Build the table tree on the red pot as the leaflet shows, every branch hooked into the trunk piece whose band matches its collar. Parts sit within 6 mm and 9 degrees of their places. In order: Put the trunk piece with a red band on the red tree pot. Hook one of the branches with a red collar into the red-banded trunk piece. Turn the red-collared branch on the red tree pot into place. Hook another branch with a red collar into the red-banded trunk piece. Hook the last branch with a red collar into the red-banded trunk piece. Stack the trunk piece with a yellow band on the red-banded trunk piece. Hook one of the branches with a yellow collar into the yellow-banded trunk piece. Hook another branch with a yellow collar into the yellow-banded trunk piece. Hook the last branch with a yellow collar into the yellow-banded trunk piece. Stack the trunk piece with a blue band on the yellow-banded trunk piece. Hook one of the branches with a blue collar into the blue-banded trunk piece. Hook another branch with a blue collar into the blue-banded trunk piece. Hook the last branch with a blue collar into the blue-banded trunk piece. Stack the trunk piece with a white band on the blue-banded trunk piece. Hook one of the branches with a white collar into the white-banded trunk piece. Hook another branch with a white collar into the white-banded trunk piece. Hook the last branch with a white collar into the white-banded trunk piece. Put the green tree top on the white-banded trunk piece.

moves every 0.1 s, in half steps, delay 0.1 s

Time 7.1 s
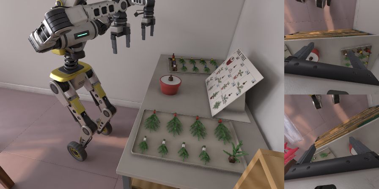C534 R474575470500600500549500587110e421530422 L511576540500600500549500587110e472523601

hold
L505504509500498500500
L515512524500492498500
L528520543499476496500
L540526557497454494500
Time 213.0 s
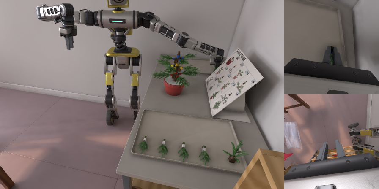C534 R389583500484599503516500599025e342541542 L660643569534573559593484466008e574579546

L492436501
L482412502e473440431
L472396504e469426429
L465390507
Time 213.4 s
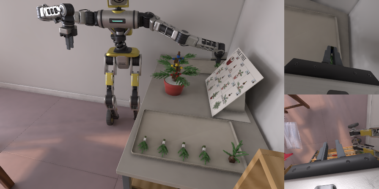C534 R389583500483599503516500599025e342540542 L658627569534574558593484466008e568568533

L461390507
L461396507
L465412507
L470428506e475454479
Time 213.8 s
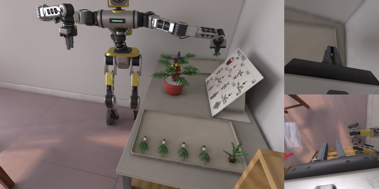C534 R389583500483599503516500599025e342540542 L650604571534574558593484466008e560554523

L478450503
L486468502
L494486501
L498496500
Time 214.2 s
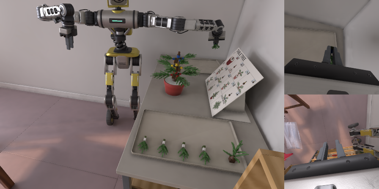C534 R389583500483599503516500599025e342540542 L646594572534573559593484466008e557549521

hold
hold
B500500499
B500500489
B500500472
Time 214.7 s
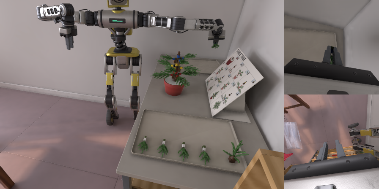C534 R389583500483599503516500599025e342540544 L646594571534573559593484466008e556549520

R498500500 L499500496 B500500455
B500500449
R498500500 B500500453
L500500500 B500500467
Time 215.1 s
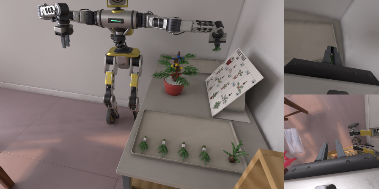C534 R377583510484599505529500596025e336541560 L641594546542573554587484454008e545549507

hold
R504500499 L502500504 B504500499
B511500502
B519500501
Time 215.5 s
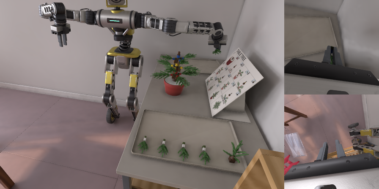C534 R374583512484599505533500594025e334540561 L639594539543573552586484451008e543549503

R498502496 L498500496 B527500500
B534500500
B540500500
B546500500
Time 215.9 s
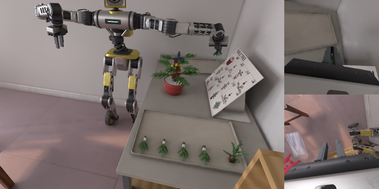C534 R371583500484599506533500594025e331541547 L636594526544573552585484451008e539549489

B551500500
B556500500
B561500501
B565500501
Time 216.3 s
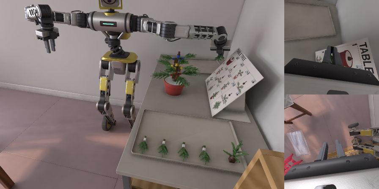C534 R366583478484599506533500595025e326540524 L631594504544573552586484451008e534549466

B568500501
B570500500
B571500500
B572500500
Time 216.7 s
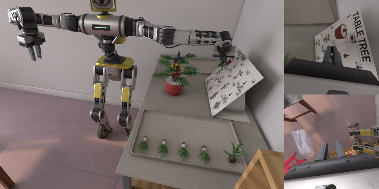C534 R360583448484599506533500595025e320540494 L624594475543573552586484451008e528549437

B572500501
B571500501
B569500501
B566500500
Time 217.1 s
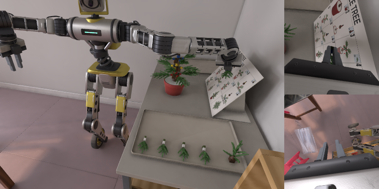C534 R354583421484599506532500595025e315540471 L618594449543573552586484451008e523549414

B563500500
B560500500
B555500501
B549500501
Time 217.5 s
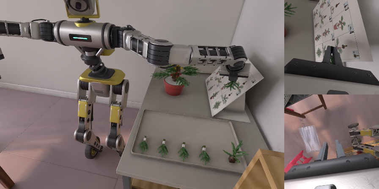C534 R348583394484599506532500595025e309540444 L612594422543573552586484451008e517549387

B544500500
B538500500
B531500500
B523500500
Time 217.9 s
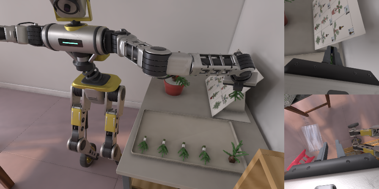C534 R343584373484599506532500595025e304540421 L608594401543573553586484451008e512549365

B516500500
B509500500
hold
hold
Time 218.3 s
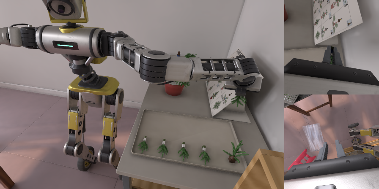C534 R342584367484599506532500595025e303540417 L607594395543573553586484451008e511549360

hold
hold
hold
B500500502
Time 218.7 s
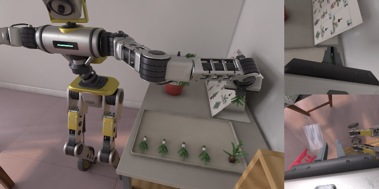C534 R342583367484599506532500595025e303540417 L607594396543573552586484451008e511549360

B500500507
B500500515
B500500523
R502500500 L500500502 B500500532
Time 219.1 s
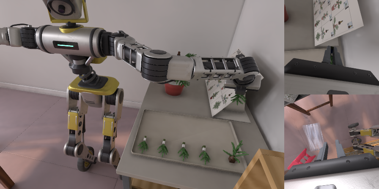C534 R344583366484599505530500595025e304541415 L608594399542573553587484453008e513549362

B500500540
L502500502 B500500547
L502500502 B500500554
R502500498 L500500502 B500500560
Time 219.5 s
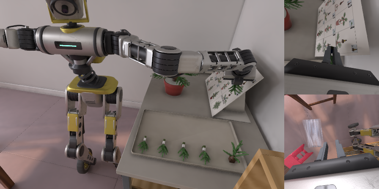C534 R356583355484599503517500599025e311540396 L613594425534573559592484465008e526549377

B500500566
B500500570
L500500502 B500500575
B500500578
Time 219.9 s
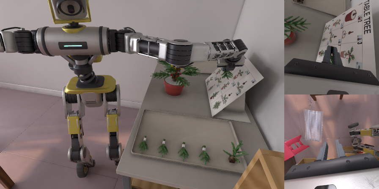C534 R377583343483599500497500600025e325540373 L614594464522573564598484485008e539549400

B500500581
B500500582
B500500583
B500500582
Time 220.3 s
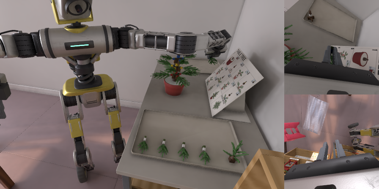C534 R405583335484599496472500596025e347540351 L606594510506573568598484509008e548549430

B500500582
B500500580
B500500577
B500500573
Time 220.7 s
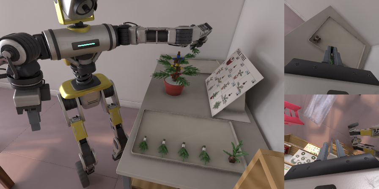C534 R434583333485599492450500587025e374540335 L586594552489573567593484533008e550549460

B500500569
B500500564
B500500558
L500500498 B500500552
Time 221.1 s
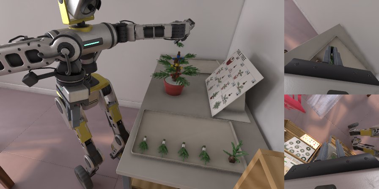C534 R457583337487599489433500575025e397540327 L562594582476573563585484551008e545549484

R498500500 B500500545
L502500498 B500500538
B500500529
R500500498 B500500521
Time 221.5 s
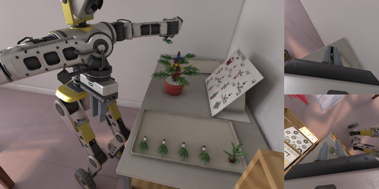C534 R472583343489599487424500565025e412540324 L544594598468573560577484561008e541549498

B500500513
R498500498 L502500498
hold
hold
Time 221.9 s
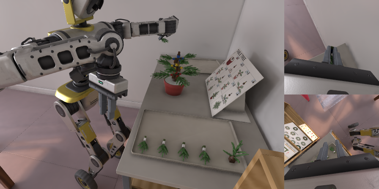C534 R475583344489599487422500563025e414541324 L539594602466573559575484564008e540549500

hold
L500500498
L502496482500498498500
L505490459499494494500
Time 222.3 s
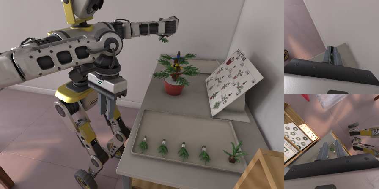C534 R475583344489599487422500563025e414541324 L539594600466574558575484564008e540549498

L509486428500480482500
L513484408498464468500
L514482403497450460500
L512484406496442456500
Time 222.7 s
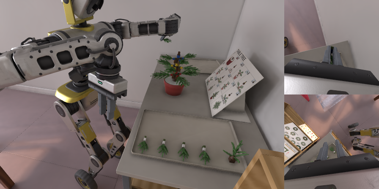C534 R475583344489599487422500563025e414541324 L542591583469581550553471580008e540545486

L513486408494440456500e490468449
L513484408493438461500e488466455
L513484408492434465500
L513486408490434467500
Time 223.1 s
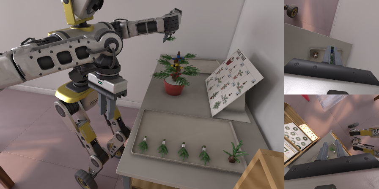C534 R475583344489599487422500563025e414541324 L544588565475590535509466593008e538540477

L513486408488434469500
L513484408488432471500
L513486408487430475500
L515486407483430478500
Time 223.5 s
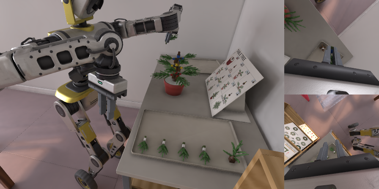C534 R475583344489599487422500563025e414541324 L546584542485598515450479584008e534537466

L515486407482430482500e479478462
L513484408482430486500e477480461
L512484406480428488500
L515486407479428491500e473478463
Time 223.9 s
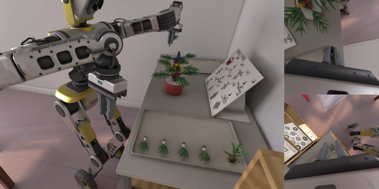C534 R475583344489599487422500563025e414541324 L549581525492600498416495554008e530534459

L515488407475430495500e463454466
L514488405474432499500e457450465
L514488401476434501500e453458462
L514492400478442503500e450470458
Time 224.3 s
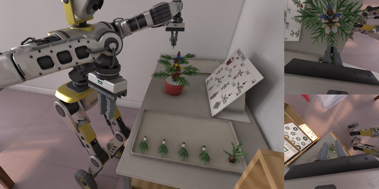C534 R475583344489599487422500563025e414541324 L552578501503597476400503499008e520524449

L511504414484462504500e460490459
L508516434490480503500
L505528463496492501500
L502530488
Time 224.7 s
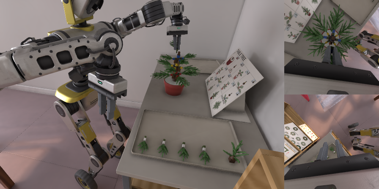C534 R475583344489599487422500563025e414540324 L553581487506595470402500480008e513525441

L502520498
hold
hold
hold
L500502500
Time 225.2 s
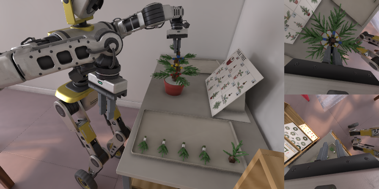C534 R475583344489599487422500563025e414540324 L554584486506595470402500480008e514526441

L502506498
L503508496
L501510496
L500510498
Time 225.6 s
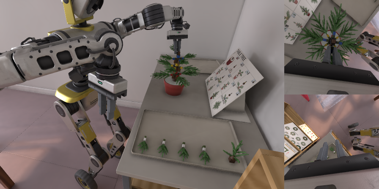C534 R475583344489599487422500563025e414540324 L554585486506595470402500480008e514527440

L500512500
L500512500
L500512500
L500510500
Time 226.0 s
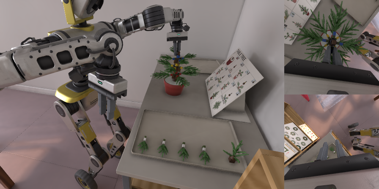C534 R475583344489599487422500563025e414540324 L554588486506595470402500480008e514528440

L500510502
L500512502
L500512502
L500510500
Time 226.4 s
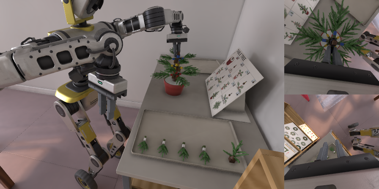C534 R475583344489599487422500563025e414540324 L554590486506595470402500480008e515530440

L500506500
hold
hold
L500500500500500500517
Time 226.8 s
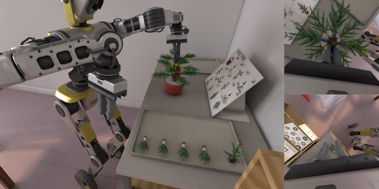C534 R475583344489599487422500563025e414540324 L554591486507595470402500480008e515530440

hold
hold
hold
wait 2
L499482504
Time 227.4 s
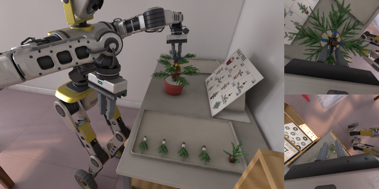C534 R475583344489599487422500563025e414540324 L554591486507595470402500480025e515530440

L497460510
L499438526498500500500
L502432546e508442545
L505446572496498499500e517432572
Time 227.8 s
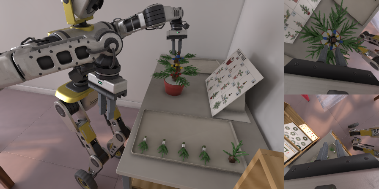C534 R475583344489599487422500563025e414540324 L554581490506595469402500480025e516522446

L508466594494496499511e534452590
L514490611494496499500e548478605
L517508619494496497500e551494615
L517522619494496497500e545506619
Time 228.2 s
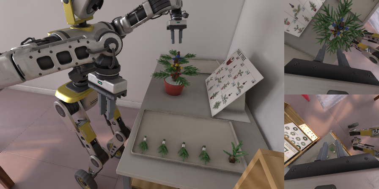C534 R475583344489599487422500563025e414541324 L556575511508593465403500477036e525516468

L517530619494496497500e538514622
L517536617494496497500e530524625
L519540617494496497500e518530627
L518548613494496497500
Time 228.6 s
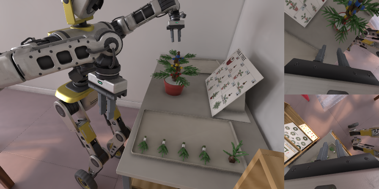C534 R475583344489599487422500563025e414541324 L560582537510591460403500475036e532520495

L518556607494496497500
L516572597494496499500
L516588583494496497500
L516602562494496497500
